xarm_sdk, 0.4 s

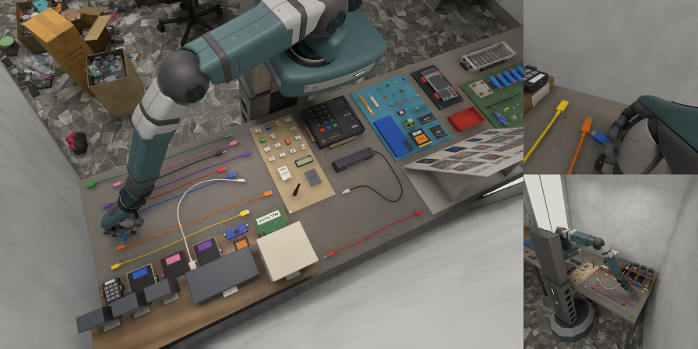R 221 -679 799, 37 -11 -92, -28 -96 0, 2, tips 19 34 106, 19 57 108, 7 45 65. Base. Camera 520 -355 1690, -33 18 -93, 40 92 3
arm.set_servo_cartesian([221.0, -679.2, 798.7, 179.9, -22.9, -16.5])
arm.set_gripper_position(16)
arm.move_thumb(19.0, 33.7, 106.2)
arm.move_index(18.8, 56.5, 107.8)
arm.move_middle(6.7, 44.6, 64.8)
base.move(0.0, 0.0, 0.0)

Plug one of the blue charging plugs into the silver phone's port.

arm.set_servo_cartesian([220.9, -678.0, 794.1, 180.0, -17.9, -11.3])
arm.set_gripper_position(2)
arm.move_thumb(18.4, 35.2, 104.3)
arm.move_index(19.4, 53.3, 105.8)
arm.move_middle(6.7, 44.6, 64.7)
